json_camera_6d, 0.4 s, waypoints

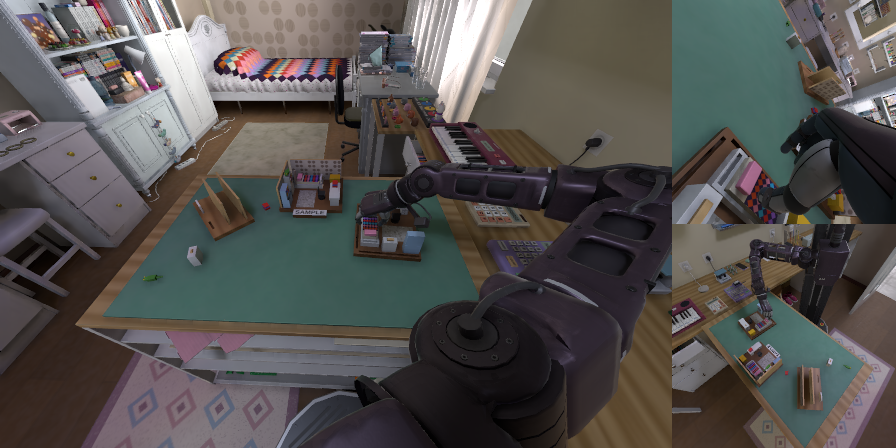R 92 -4 602, 2 47 88, -100 -7 5, 27, tips 13 12 104, 12 67 105, 5 36 62, -8 34 55, -18 33 50. Base. Head -38 46. Camera 533, -1 -69 -72
{"arm": {"position": [0.092, -0.004, 0.602], "rotation": [-0.085, 0.883, -0.462, -0.996, -0.067, 0.055], "gripper": 0.027, "thumb": [0.013, 0.012, 0.104], "index": [0.012, 0.067, 0.105], "middle": [0.005, 0.036, 0.062], "ring": [-0.008, 0.034, 0.055], "little": [-0.018, 0.033, 0.050]}, "base": [0.000, 0.000, 0.000], "head": [-0.665, 0.804]}

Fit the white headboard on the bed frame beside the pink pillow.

{"arm": {"position": [0.088, -0.005, 0.602], "rotation": [-0.085, 0.883, -0.461, -0.996, -0.065, 0.059], "gripper": 0.027, "thumb": [0.013, 0.011, 0.104], "index": [0.013, 0.067, 0.105], "middle": [0.006, 0.036, 0.062], "ring": [-0.008, 0.034, 0.055], "little": [-0.018, 0.033, 0.050]}, "base": [0.033, 0.056, 0.000], "head": [-0.665, 0.804]}
